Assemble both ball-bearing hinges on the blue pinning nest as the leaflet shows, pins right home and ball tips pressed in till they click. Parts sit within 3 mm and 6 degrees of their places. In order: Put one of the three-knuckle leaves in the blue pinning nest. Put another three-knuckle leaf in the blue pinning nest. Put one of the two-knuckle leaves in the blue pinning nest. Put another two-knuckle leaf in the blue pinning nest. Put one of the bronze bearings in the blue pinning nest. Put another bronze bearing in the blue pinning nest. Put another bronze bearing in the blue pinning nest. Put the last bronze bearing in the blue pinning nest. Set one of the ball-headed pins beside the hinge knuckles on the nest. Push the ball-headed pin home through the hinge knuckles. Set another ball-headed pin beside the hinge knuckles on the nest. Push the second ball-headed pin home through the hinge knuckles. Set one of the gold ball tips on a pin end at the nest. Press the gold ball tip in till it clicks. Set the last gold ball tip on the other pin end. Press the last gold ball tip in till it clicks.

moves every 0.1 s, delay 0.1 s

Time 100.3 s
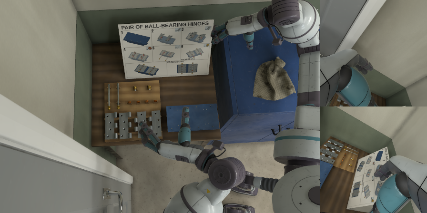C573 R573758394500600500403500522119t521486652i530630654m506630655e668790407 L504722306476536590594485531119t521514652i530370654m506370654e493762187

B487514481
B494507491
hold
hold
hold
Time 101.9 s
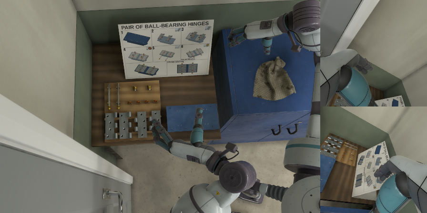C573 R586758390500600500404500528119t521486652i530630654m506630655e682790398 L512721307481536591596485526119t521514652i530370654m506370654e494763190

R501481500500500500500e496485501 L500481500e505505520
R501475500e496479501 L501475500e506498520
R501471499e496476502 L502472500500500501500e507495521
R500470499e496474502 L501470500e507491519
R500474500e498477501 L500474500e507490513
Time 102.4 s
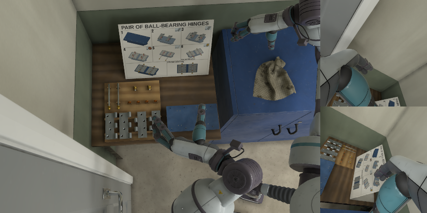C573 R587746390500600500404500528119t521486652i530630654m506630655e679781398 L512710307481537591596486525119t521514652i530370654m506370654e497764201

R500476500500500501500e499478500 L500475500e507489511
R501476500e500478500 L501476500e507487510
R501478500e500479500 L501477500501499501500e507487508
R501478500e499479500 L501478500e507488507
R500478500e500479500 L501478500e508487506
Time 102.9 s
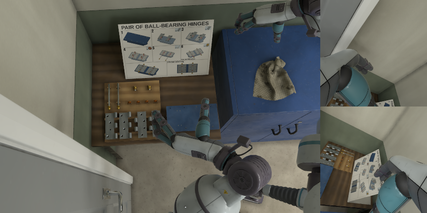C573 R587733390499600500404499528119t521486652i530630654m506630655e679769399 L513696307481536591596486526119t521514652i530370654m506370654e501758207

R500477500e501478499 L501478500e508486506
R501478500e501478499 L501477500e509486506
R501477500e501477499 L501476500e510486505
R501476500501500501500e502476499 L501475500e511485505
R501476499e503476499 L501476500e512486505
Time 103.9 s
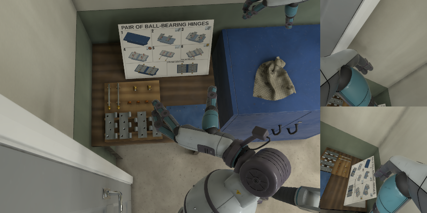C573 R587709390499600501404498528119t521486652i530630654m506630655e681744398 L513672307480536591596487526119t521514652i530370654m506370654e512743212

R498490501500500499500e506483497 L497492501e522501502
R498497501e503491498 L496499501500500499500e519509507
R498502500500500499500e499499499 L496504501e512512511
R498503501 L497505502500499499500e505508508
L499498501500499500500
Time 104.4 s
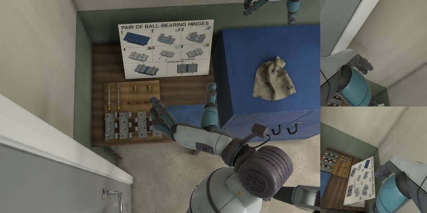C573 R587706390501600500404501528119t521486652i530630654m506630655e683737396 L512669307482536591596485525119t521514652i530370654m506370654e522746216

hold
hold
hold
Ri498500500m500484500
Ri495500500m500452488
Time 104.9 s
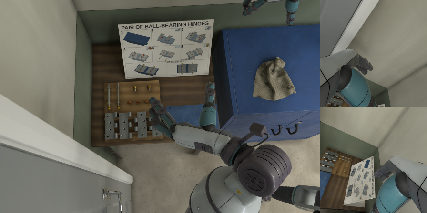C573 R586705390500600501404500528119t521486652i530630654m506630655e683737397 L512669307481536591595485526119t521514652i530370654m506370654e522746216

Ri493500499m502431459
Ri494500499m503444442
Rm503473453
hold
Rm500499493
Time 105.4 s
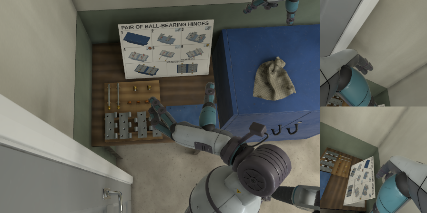C573 R586705390500600501404500528085t521486652i522629653m508555600e682737397 L512669307481537591595485526119t521514652i530370654m506370654e522746216

hold
hold
hold
R499501500499501500500
R497503502498502500500
R494508504497504500500e497506499
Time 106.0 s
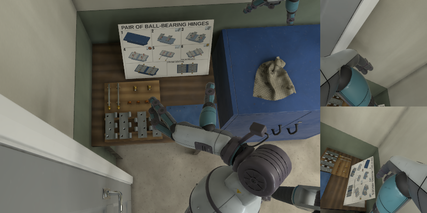C573 R586705390500600500404500528085t521486652i522629653m508554593e682737397 L512669307481537591595485526119t521514652i530370654m506370654e522746216

R490513506496506500500e494510499
R485518508495508500500e493513499
R481524510494510500500e491515498
R478527511493512501500e490517497
R475532510492513501500e488522495
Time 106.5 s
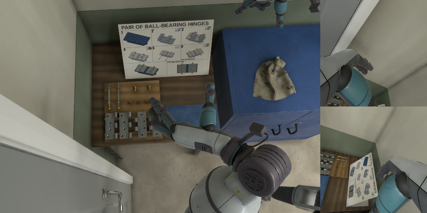C573 R580713393500600492408504540085t521486652i522629653m508554593e680742396 L512669307481537591595485526119t521514652i530370654m506370654e522746217

R471539510491515500500e485523495
R466543509490516499500e482524494
R462549507490517499500e479526493
R459551504492518499500e477528491
R456556501492519499500e475529490
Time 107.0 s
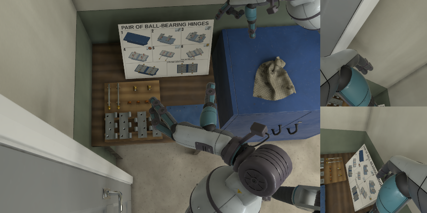C573 R566731397498597476420513559085t521486652i522629653m508554593e671753393 L512669307481537591595485526119t521514652i530370654m506370654e522745217

R453558496493519499500e473528489
R451561491494519499500
R449561486495519499500
R448561481497519499500e467526485
R447561475498518499500e467523484
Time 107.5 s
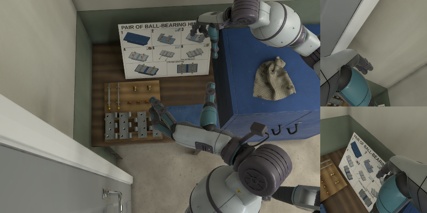C573 R539764394490593464448526581085t521486652i522629653m508554593e656768387 L512669307481537591595485526119t521514652i530370654m506370654e522746217

R447559470500517500500e466521483
R448555465501516501500e464520481
R449553461503514502500e464519480
R451548458504513503500e463517480
R453542456505512504500e464514480
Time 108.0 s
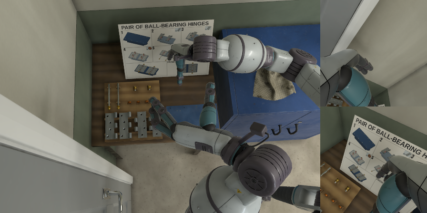C573 R514791380481592466472528592085t521486652i522629653m508554593e637778378 L512669307481537591595485526119t521514652i530370654m506370654e522746216

R455537454506510505500e464512479
R457532453506508507500e465509479
R461528452507507507500e467507480
R465523453507506508500e469505481
R468517455506505509500e471503481
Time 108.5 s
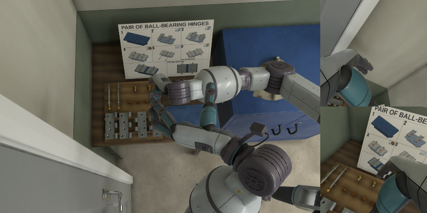C573 R488812355468593480488517598085t521486652i522629653m508554593e618784367 L512669307481537591595485526119t521514652i530370654m506370654e522746217

R471514458506504508500e474502482
R475511460505502508500e476501483
R478509464505501508500e479501486
R482506469504501508500e483500488
R485505473503500506500e485500489
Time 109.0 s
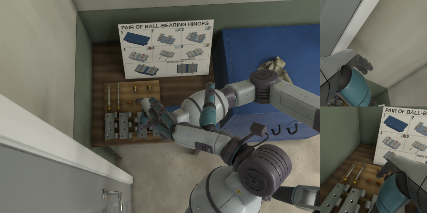C573 R473819334454588492493505600085t521486652i522629653m508554593e604784358 L512669307481536591595485526119t521514652i530370654m506370654e522746217

R488502479503500505500e488499491
R492502483502500504500e491500493
R495501489501500503500e495500496
R497500495e497500498
R499500498500500501500e499499500
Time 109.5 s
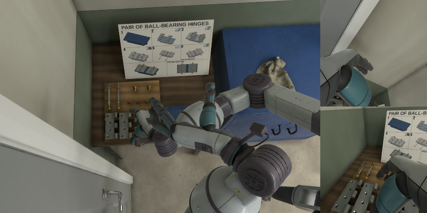C573 R467820323446584496493500600085t521486652i522629653m508554593e598784353 L512669307481537591595485526119t521514652i530370654m506370654e522746217

hold
hold
hold
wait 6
R499504500t500503501i500489502
R497508500t500507501i500486502
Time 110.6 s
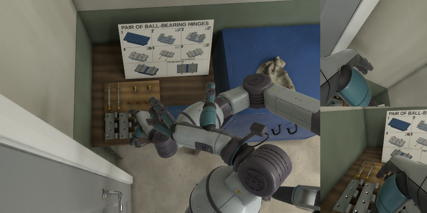C573 R467820323446584496493500600085t521486652i522629653m508554593e598784353 L512669307481536591595485526119t521514652i530370654m506370654e522746217

R496512499t500510501i500485501
R496512499500501500500t500511500i500493500
R496513500t500510500i500494500
R496513500t500506500
R497510500500501501500t500506500
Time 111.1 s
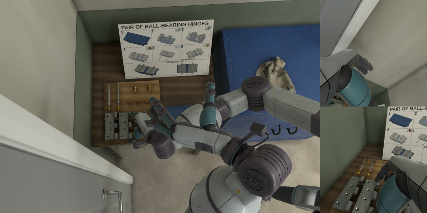C573 R465826322446584496494500600063t522500653i522612654m508554593e598786351 L512669307481536591595485526119t521514652i530370654m506370654e522746217

R498507500t500503500i500497500
R499504500t500507501i500493501m500500498
Rt500502500i499500500m500501500
Rm500500501
hold
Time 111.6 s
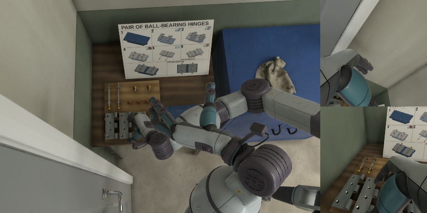C573 R464829323445584497495500600052t522507654i522606655m508554592e597787349 L512669307481536591595485526119t521514652i530370654m506370654e522746217

R500501500
R500505500
R501509500
R501511500e500501500
R500511500
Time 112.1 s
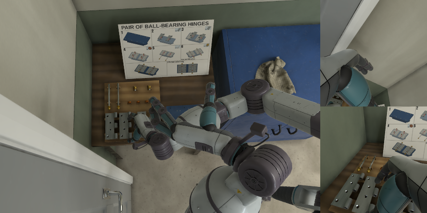C573 R464831322445584497495500600055t522506653i521609654m508554593e598788348 L512669307481536591595485526119t521514652i530370654m506370654e522746217

R500510500
R500510499
R500505500
hold
hold
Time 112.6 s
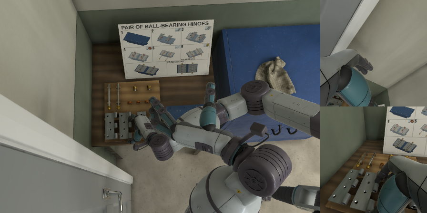C573 R464836322445584497495500600055t522506653i521609654m508554593e598789348 L512669307481536591595485526119t521514652i530370654m506370654e522746217

Rt499502500i500498500
Rt499506500i500494500
Rt500509500i500491500
Rt500511500i500489500
R500500500t501503500i501496500
Rt501511500i502488500m500500497
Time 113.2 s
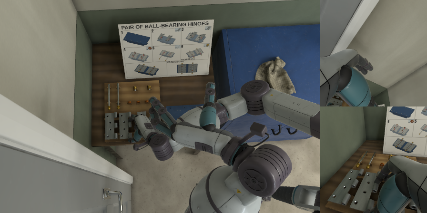C573 R464836322445584497495500600046t521512653i521603654m508554593e598789348 L512669307481536591595485526119t521514652i530370654m506370654e522746217

Rt501520498i503480498m500499496
Rt501524498i503476498
Rt501526497i502475497m500500496
Ri503475497m500500496
Rm500500496
Rt503525497m500500496
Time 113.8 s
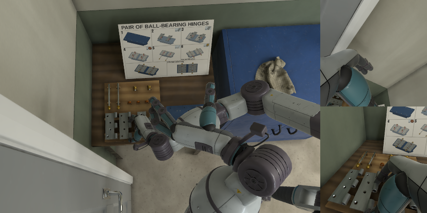C573 R464836322445584497495500600043t520514653i521601655m508554587e598789348 L512669307481536591595485526119t521514652i530370654m506370654e522746217

hold
R500498500m500500496
R500491500
R501482500m500501497
R501471500e497490507
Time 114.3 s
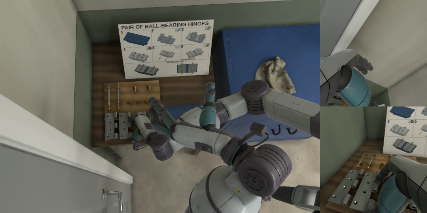C573 R464836322445584497495501600043t521514653i522601655m508554582e598789348 L512669307481536591595485526119t521514652i530370654m506370654e522746217

R503464500e497488509
R514461501m500501498e505490515
R530467502e516494520
R544480503e529499524
R553492504e537502524
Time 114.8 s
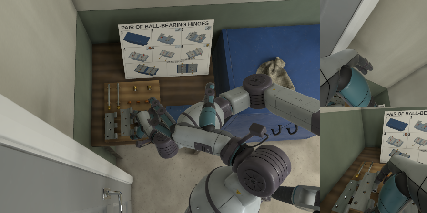C573 R468819323445583497495500600044t521514653i522601655m508555579e600785355 L511669307481536591595485526119t521514652i530370654m506370654e522746216

R558501504e542504524
R558502504e543502524
R557500504e543498523
R558501504e544496522
R558501504e544494521
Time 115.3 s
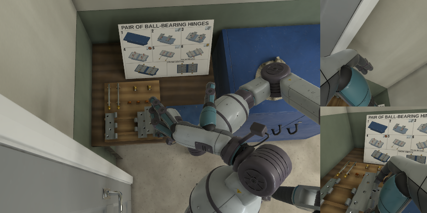C573 R499816325445583497495500600044t521514653i522601655m508555578e621785367 L512669307481536591595485526119t521514652i530370654m506370654e522746217

R558502504e544492520
R558501504e544489519
R558501504e545486519
R559501504e545483518
R558501504499501500500e544480517
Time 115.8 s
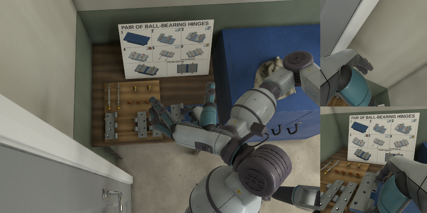C573 R529816328444583497495500600044t521514653i522601655m508555578e645780378 L512669307481536591596485526119t521514652i530370654m506370654e522746217

R553502504e540479516
R545503503e534480513
R530508502t504525497i502476497
R516511501
R506510500
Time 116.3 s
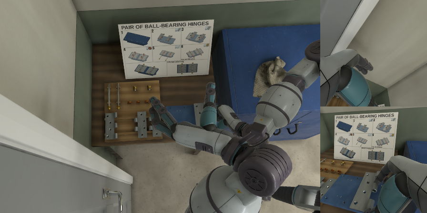C573 R553818330444583497496501600044t521514653i522601655m508555578e664771385 L512669307481536591596485526119t521514652i530370654m506370654e522746217

R502504500
hold
L501500500
R500500500
R498502502502499499500t500525497
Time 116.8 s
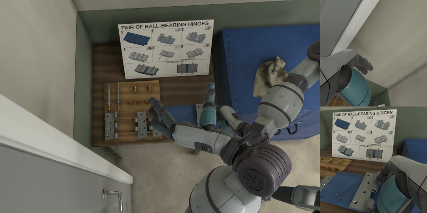C573 R554820330444583497496501600044t523514653i521601654m508556578e665771385 L512669307481536591595485526119t521514652i530370654m506370654e522746217

R497504504
R496505505502499498500
R497506504502498498500
R498506502
R500507501
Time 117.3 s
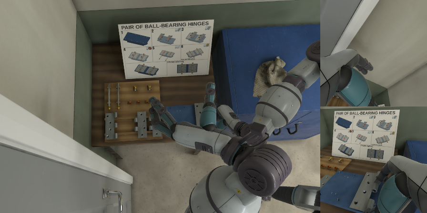C573 R553823332447585498494498600044t522514653i521601654m508556578e664771385 L512669307481537591595485526119t521514652i530370654m506370654e522746217

R501506500
R501505500
hold
R500501500
hold
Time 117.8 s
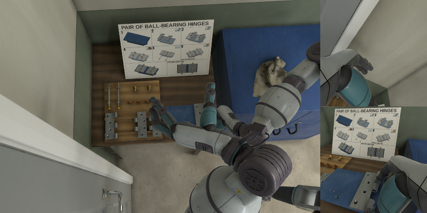C573 R553826332447585498493498600044t522514653i521601654m508555578e665772385 L512669307481536591595485526119t521514652i530370654m506370654e522746217

hold
R500500500t501519498i503481498
Rt500506500i501494500
Rt500499500i500501500
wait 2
Rt500499500i500501500
Rt500498500i500502500
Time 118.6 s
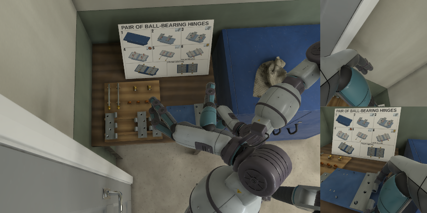C573 R553826332447585498493498600047t522512653i520603654m508556578e665772385 L512669307481536591595485526119t521514652i530370654m506370654e522746217

Rt500495500i501506500m500499504
Rt500495500m500499507
Rt500497500i501503500m500501509
Rt499500500m500500508
Rt500501500i500499500m500500507
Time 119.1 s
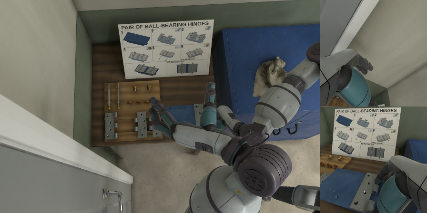C573 R553826332447585498493498600055t521506653i521609654m508555585e665772385 L512669307481536591595485526119t521514652i530370654m506370654e522746217

Rm500499505
hold
hold
R500490498
R498481496e493497502
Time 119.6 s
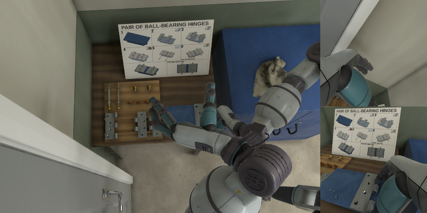C573 R553826332447585498493498600054t521507653i521608654m508554592e665772385 L512669307481536591595485526119t521514652i530370654m506370654e522746217

R484479496e483503498
R467484496500501500500t500499500i500501500e471512493
R453491496e462519487
R446497496e459521484
R444500496e458520483
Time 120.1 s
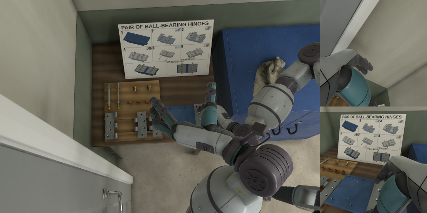C573 R542818330447585498494498600054t521507653i521609654m508554592e654776382 L512669307481536591595485526119t521514652i530370654m506370654e522746217

R445500496500500501500e458516482
R446501496e459514482
R445501496e459511481
R445502496500500501500e459509480
R445500496e459506479
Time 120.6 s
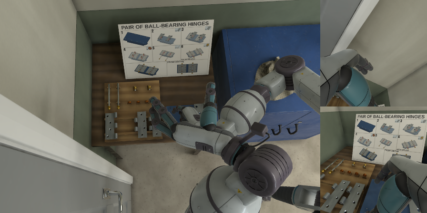C573 R516818328447585498494498600054t521507653i521609654m508554592e632784372 L512669307481536591595485526119t521514652i530370654m506370654e522746217

R445501496e460504479
R445501496e460503478
R445501496e460501477
R446501496499501502500e460499476
R445500496e461496476
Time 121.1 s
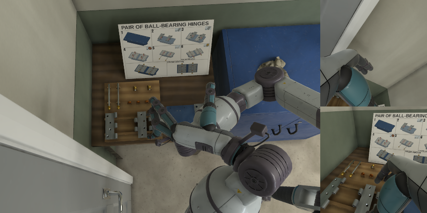C573 R487819325447585498494499600055t521507653i521609654m508554592e610786361 L512669307481537591595485526119t521514652i530370654m506370654e522746217

R445501497e461495474
R445501497e460493473
R448503497e462492472
R458512497e471495475
R471522498e482500479
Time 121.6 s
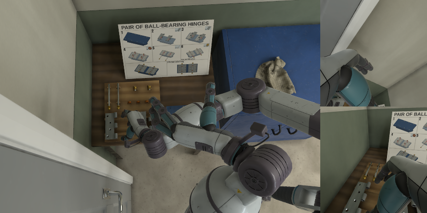C573 R455820322446584497495500600055t521507653i521609654m508554592e589782346 L512669307481537591595485526119t521514652i530370654m506370654e522746217

R487526499e493505486
R496520500e500506493
R501510502
R501505501
hold
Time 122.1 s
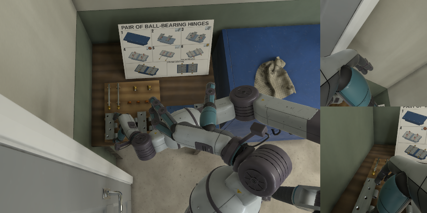C573 R447829322446584497495500600055t521507653i521609654m508554592e585783340 L512669307481537591595485526119t521514652i530370654m506370654e522746217

hold
hold
hold
R501505500
R501510499
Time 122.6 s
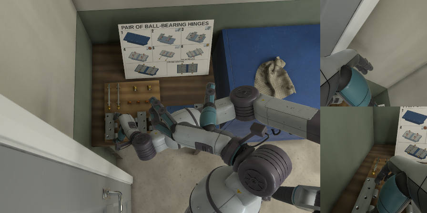C573 R447829322446584497495500600055t521507653i521609654m508554592e585784340 L512669307481536591595485526119t521514652i530370654m506370654e522746217

R501513499499500500500
R499511500
R499510500
R500509499
R501506500
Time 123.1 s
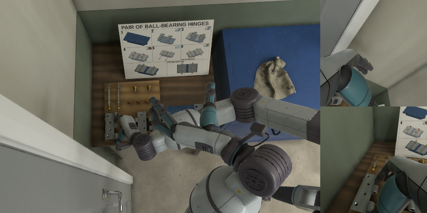C573 R447835322446584497495501600055t521507653i521609654m508554592e585785338 L512669307481536591595485526119t521514652i530370654m506370654e522746217

hold
R500500500
Rt500502500i500498500
Rt500505500i500494500
Rt500509500i500491500
Rt500511500i500489500
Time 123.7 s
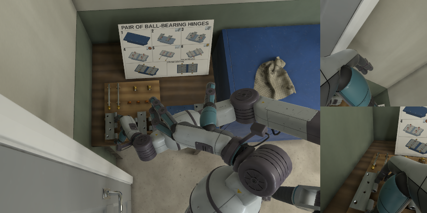C573 R447836321446584497495501600052t521508653i521607654m508554592e586786338 L512669307481536591595485526119t521514652i530370654m506370654e522746217

Rt500499500i500499500
Rt500507500i501491500m500500499
Rt501517499i502483499m500499496
Rt502524498i503476498
Rm500500496
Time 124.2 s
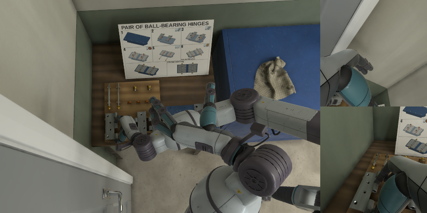C573 R447836322446584497495501600044t521513653i521601655m508554590e586786338 L512669307481536591595485526119t521514652i530370654m506370654e522746217

Rt502526497i503475497m500500496
Rm500500496
Rm500500496
Rt502525497m500500496
R500498501
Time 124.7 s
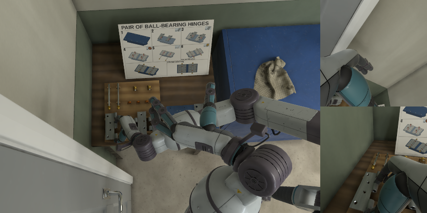C573 R447836321446584497495501600043t521513653i521600655m508554584e586786338 L512669307481536591595485526119t521514652i530370654m506370654e522746217

R500492504m500500497
R499484507e499492508
R499475506m500501498e498489510
R501467503e499490511
R511463502501500501500m500502498e505493515
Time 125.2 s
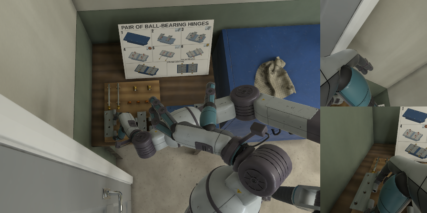C573 R447829324445584497495501600043t521514653i521600655m508554580e585783340 L512669307481536591595485526119t521514652i530370654m506370654e522746217

R523463502e513495521
R538475503e525501526
R550491504e536507528
R557502504e542510528
R557500504e543507528
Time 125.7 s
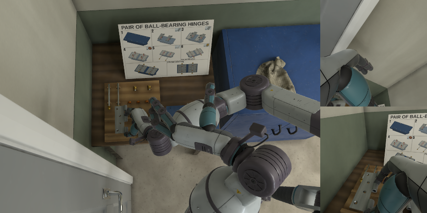C573 R461817325445583498495500600044t521514653i521600655m508556578e595783352 L512669307481537591595485526119t521514652i530370654m506370654e522746216

R557501504e543504526
R557502504e544503525
R556501504e544500524
R557502504e544498523
R557502504500499500500e544496522
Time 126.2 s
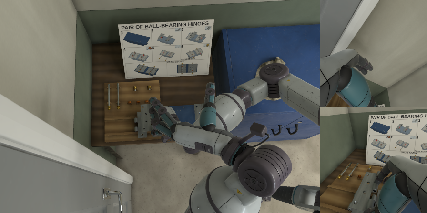C573 R491817328444583498495499600044t521514653i521600655m508556578e617785365 L512669307481536591595485526119t521514652i530370654m506370654e522746217

R556501504e544494521
R552502504e540492519
R544502504e534491515
R529508502
R515512501
